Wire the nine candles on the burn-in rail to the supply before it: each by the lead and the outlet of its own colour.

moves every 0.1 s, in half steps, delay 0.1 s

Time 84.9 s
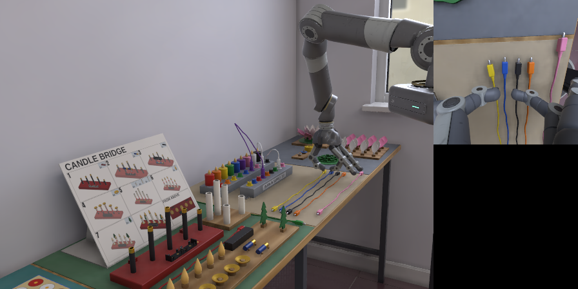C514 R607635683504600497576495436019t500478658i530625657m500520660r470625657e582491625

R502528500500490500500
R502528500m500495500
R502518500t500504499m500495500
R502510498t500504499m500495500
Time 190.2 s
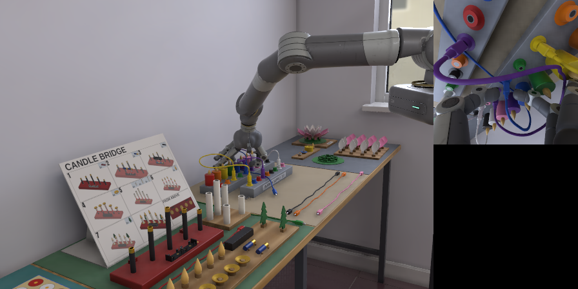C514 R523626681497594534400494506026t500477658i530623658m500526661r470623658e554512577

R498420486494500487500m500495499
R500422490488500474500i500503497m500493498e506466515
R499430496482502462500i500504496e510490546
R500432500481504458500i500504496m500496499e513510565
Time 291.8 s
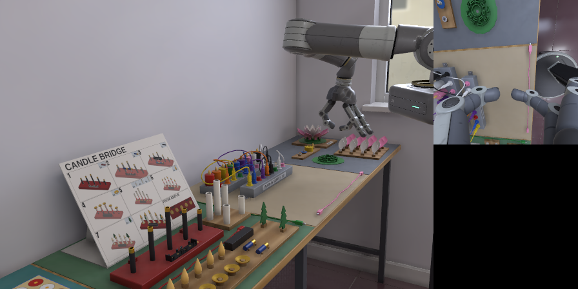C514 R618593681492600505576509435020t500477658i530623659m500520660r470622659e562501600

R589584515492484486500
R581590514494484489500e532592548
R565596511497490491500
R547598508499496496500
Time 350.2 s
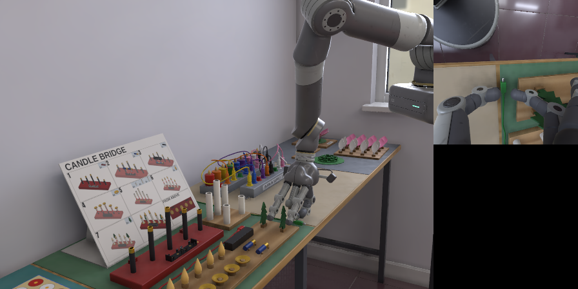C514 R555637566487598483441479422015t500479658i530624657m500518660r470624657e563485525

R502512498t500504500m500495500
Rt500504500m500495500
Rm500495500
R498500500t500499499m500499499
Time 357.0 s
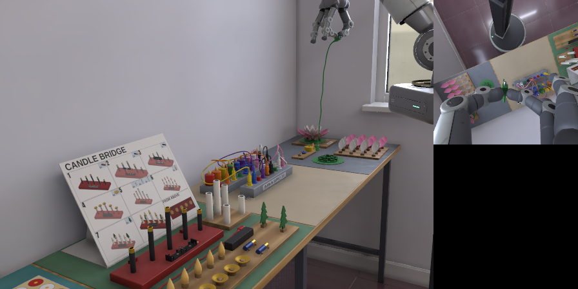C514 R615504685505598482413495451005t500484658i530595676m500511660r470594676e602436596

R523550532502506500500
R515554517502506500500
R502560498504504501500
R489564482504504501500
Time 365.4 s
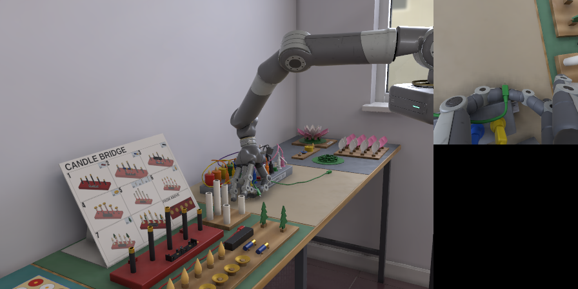C514 R529637627512590459428480434007t500483657i530605672m500514659r470594676e557512588

Rt500506497i500504497m500490495r500503499
Rt500512493i500506496m500481488r500506497
R500502498t500519489i500505496m500471480r500505498
R503486494498500498500t500519488i500504497m500470479r500501500
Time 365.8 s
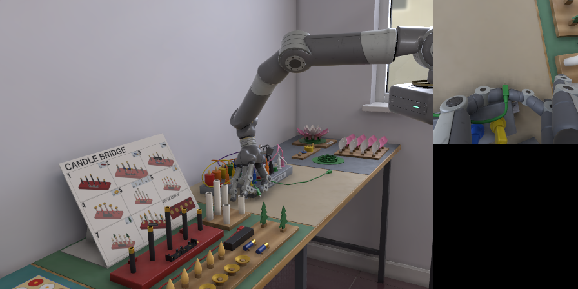C514 R529637627513590459428480433006t500484657i530607671m500513659r470598675e557512588

R505464493503500494500t500519488i500501499r500498501
R508436491520502487500r500496502
R506412491540502480500t500519488i500503498
R502402490555498477500m500470479r500498501e490428358
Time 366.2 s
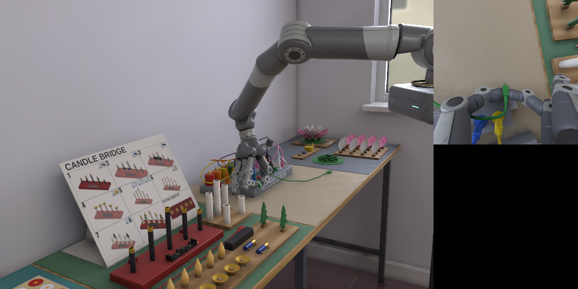C514 R531627626518593469426492433005t500485657i530604673m500513659r470597675e555505581

R501400496563498478500e501434362
R494396509552506491500e514432391
R490392523535514506500
R485390538518528523500
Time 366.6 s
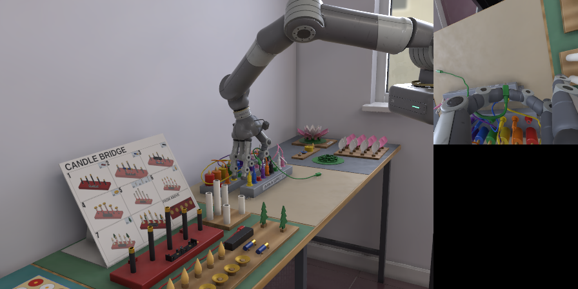C514 R530605627527596506425525439005t500485657i530605672m500513659r470596676e555489553

R481400552510538538500
R474436579508544546500
R470478602513546545500
R468504618521548532500
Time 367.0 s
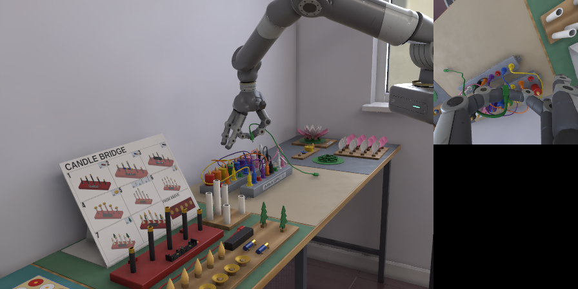C514 R525587642501599511406504467005t500485657i530605672m500513659r470596676e561473553

R465516620526550517500
R467536608525550506500
R472560591524544502500
R484588556516526501500
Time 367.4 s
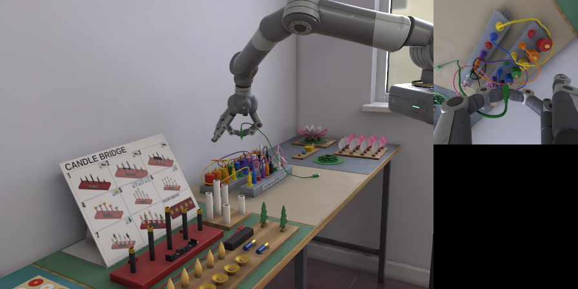C514 R518592667497596529400496504005t500485657i530605672m500513659r470595676e557484563

R494606523
R499604504
R500590498
R500566498
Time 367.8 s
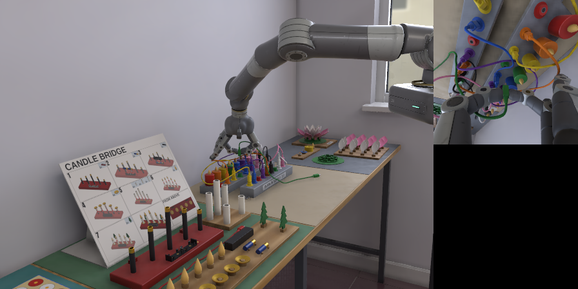C514 R516613672500594534401496512005t500485657i530605672m500513659r470595676e553503568

R500540498
R502520498
hold
hold
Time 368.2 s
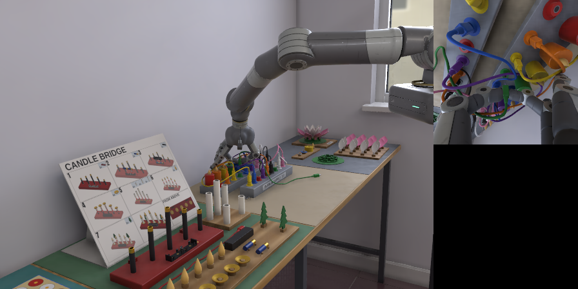C514 R516621672499594534401495511005t500485657i530605672m500513659r470595676e553509570

hold
Ri500507495r500515492
R500500500r500519489
Ri500507495r500519488
Ri500507495r500518487
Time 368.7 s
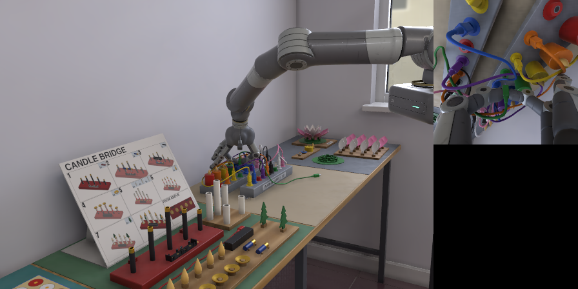C514 R516621672499594534401495511005t500485657i530607671m500513659r470609669e553509570

Ri500507495r500514488
Ri500507495
Ri500507495
Ri500507495r500505495
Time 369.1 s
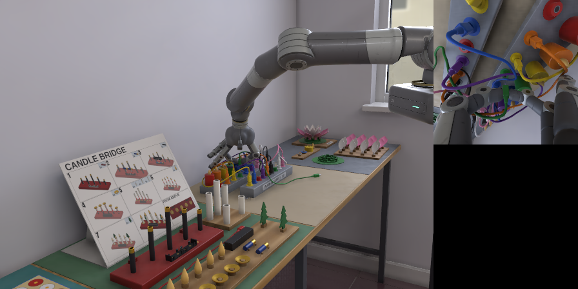C514 R516621672499594534401495511005t500485657i530611668m500513659r470622660e553509570

hold
hold
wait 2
R500504500502488502500
R500506500503474507500
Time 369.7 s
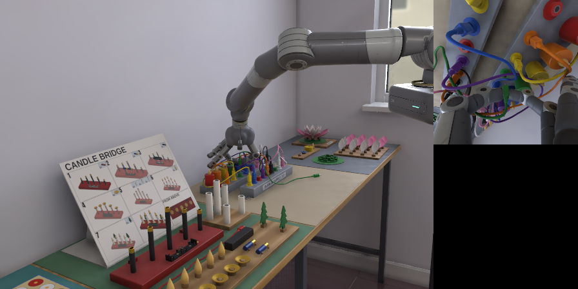C514 R516621672499594534401495511005t500485657i530616664m500513659r470623658e553509570

R500504502501466508500
R499500504500462510500
R501500504498460510500
R501502504496460511500e509474540
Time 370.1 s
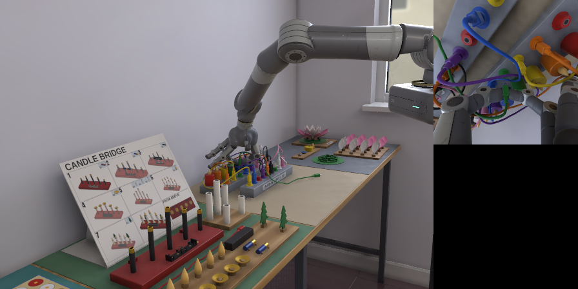C514 R516622673486593533401489487005t500485657i530617664m500513659r470623658e554503573

R501504504496460511500i500507494
R502514502499472506500
R505518497500486502500i500507494
R513516484i500506494e498504498
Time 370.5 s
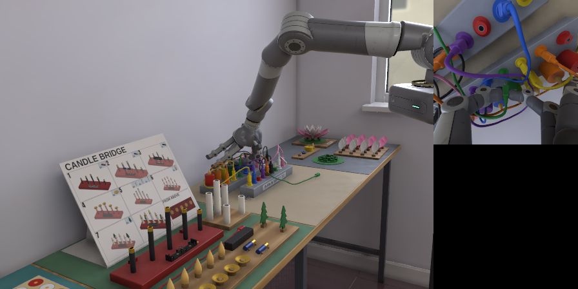C514 R516623673472592526409482462005t500485657i530621660m500513659r470623658e556499580

R518510475i500503497e497496483
R521504469e497490481
R521502469e497488479
R514500478e498492486
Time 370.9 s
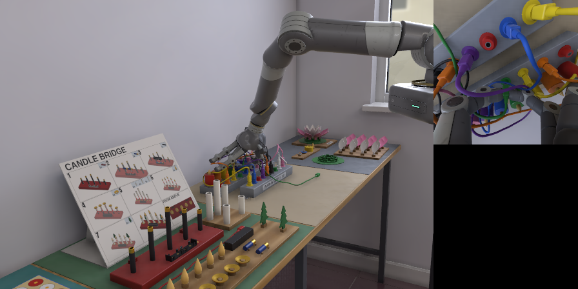C514 R519626669471592525410482461005t500485657i530624658m500513659r470623658e555498578

R506496491e500494498
R495488505e501496504
R487480514500500500500e501496504
R486476512500512498500e499496492
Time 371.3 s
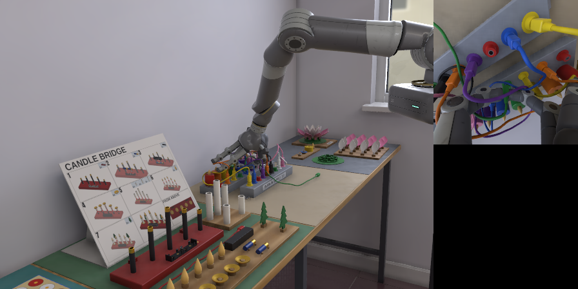C514 R520625668471592525409482462005t500485657i530624658m500513659r470623658e555496577

R490480509503526494500
R491488507504532490500
R491496507504534490500
R490498509504536490500
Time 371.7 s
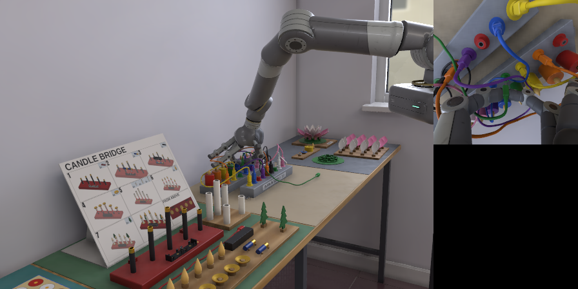C514 R518621670480593530404486478005t500485657i530623658m500513659r470623658e555498573

R493500507502538488500
R493502505500536490500
R495510503501526494500
R498518502500514498500
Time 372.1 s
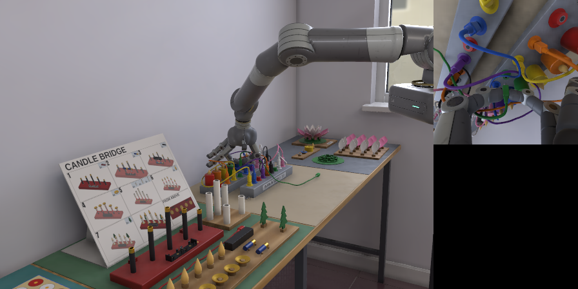C514 R517621671496594534400494505005t500485657i530623658m500513659r470623658e553508569

R498516500
R500506502500500500500
hold
hold
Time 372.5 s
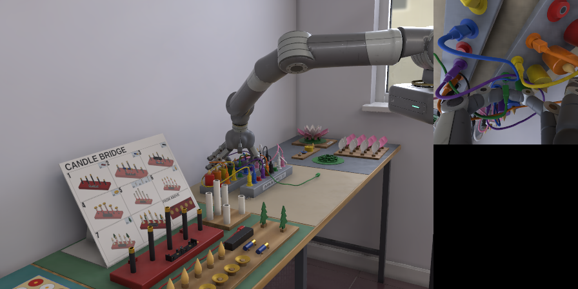C514 R516624672500594535401496511005t500485657i530623658m500513659r470623658e553512569

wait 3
R500502500500498500500
R500504498502492500500
R500506498504490501500
R498508498502494500500
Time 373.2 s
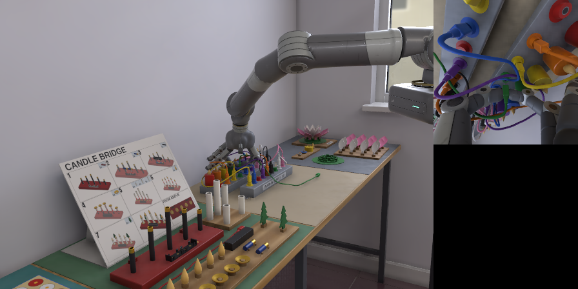C514 R516624672498594535400495508005t500485657i530623658m500513659r470623658e553511569

R498510500
R500510500
R502510500
R500510500
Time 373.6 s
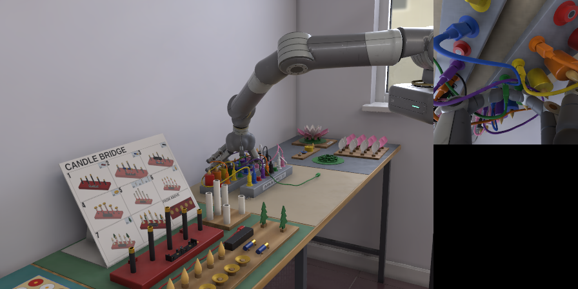C514 R516626672497593536400495505005t500485657i530623658m500513659r470623658e553513569

R500512500
R500516500
R500518500
R500520500i500506494
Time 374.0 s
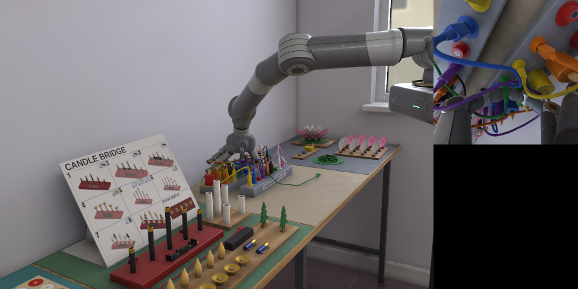C514 R516627672497593536400494505005t500485657i530624658m500513659r470623658e553513569

R500524500i500506494
R500526500i500506494
R500526500i500504495
Ri500503497
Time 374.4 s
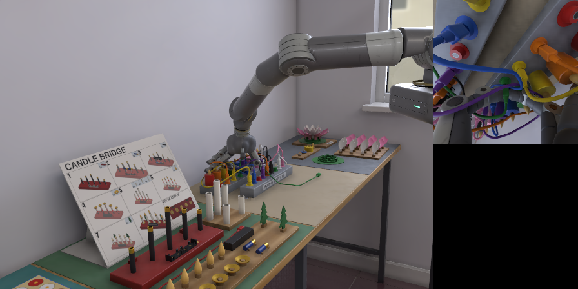C514 R516628672495593537400493505005t500485657i530628653m500513659r470623658e553513569

hold
hold
hold
R500512500t500504498i500494506m500485492r500503497
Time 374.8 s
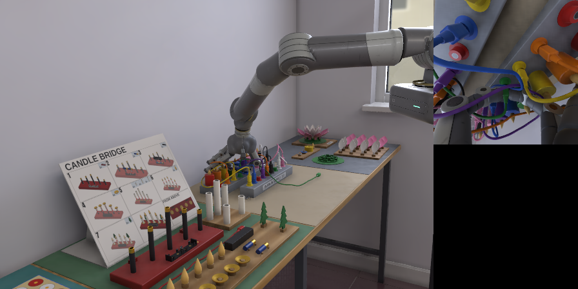C514 R516628672494593537400492504005t500485657i530631651m500513659r470623658e553513569

R500504500t500492501i500494506m500509501
R500502500t500490501m500511501
Rt500491501m500512502
Rt500495500i500499501m500512502r500503497
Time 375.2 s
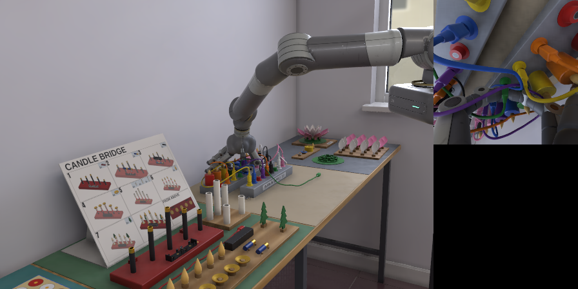C514 R516628672496593536400494505011t500479658i530627655m500514658r470623658e553513569

R496502499t500501500i500498502m500512503
R496498499t500502500
R494484497i500498502m500512504
R495464495
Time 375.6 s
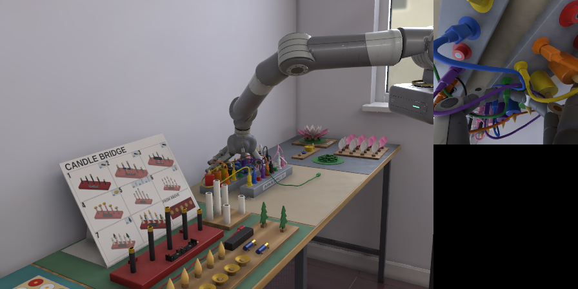C514 R517628672496593536400494505019t500476658i530627655m500518658r470623659e553513569

R496436489497498491500t500501500i500498502
R498416486492500485500i500499501m500497500
R500420490486502473500m500493499
R501430496482502462500
